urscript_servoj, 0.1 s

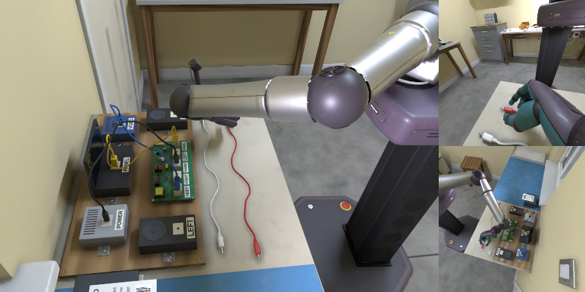R joints -41 93 -66 77 -145 -83 -10, 483 -107 58, 5 -65 -76, -100 -7 -1, 10, tips 15 29 124, 15 65 126, 6 43 74, -10 40 66, -21 39 59. Torso joints 710. Base. Camera 545 690 656, -5 -74 -68, -100 4 3
servoj([-0.7241, 1.6216, -1.1590, 1.3416, -2.5230, -1.4414, -0.1806])
rq_move(228)
set_thumb([0.015, 0.029, 0.124])
set_index([0.015, 0.065, 0.126])
set_middle([0.006, 0.043, 0.074])
set_ring([-0.010, 0.040, 0.066])
set_little([-0.021, 0.039, 0.059])
set_torso([0.710])
set_base([0.000, 0.000, 0.0000])

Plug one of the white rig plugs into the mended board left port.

servoj([-0.6264, 1.6554, -1.1754, 1.1286, -2.5394, -1.5381, -0.1284])
rq_move(229)
set_middle([0.006, 0.043, 0.075])
set_base([0.000, 0.000, 0.0001])
